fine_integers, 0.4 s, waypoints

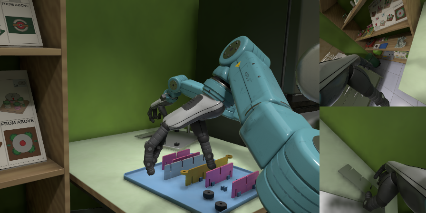R 438 -849 48, 0 -1 -100, 52 -85 1, 28, tips 15 17 111, 16 76 109, 7 44 74. L 542 6 179, 0 0 -100, -100 0 0, 96, tips 15 12 123, 21 -106 124, 4 -106 125. Base. Camera 694 591 400, -18 -97 -18, -98 18 3
43795,-84908,4764,30089,8498,8,2753,1533,1735,11084,1584,7614,10947,659,4361,7355,54226,560,17913,-22220,22201,70,9600,1522,1199,12310,2116,-10568,12423,409,-10623,12529,0,0,0

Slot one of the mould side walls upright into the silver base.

44504,-86061,3649,30010,8472,141,2505,1552,1754,10878,1581,7555,10885,610,4371,7341,54230,560,17906,-22223,22207,75,9600,1521,1199,12310,2116,-10568,12423,409,-10623,12529,1,-1,2
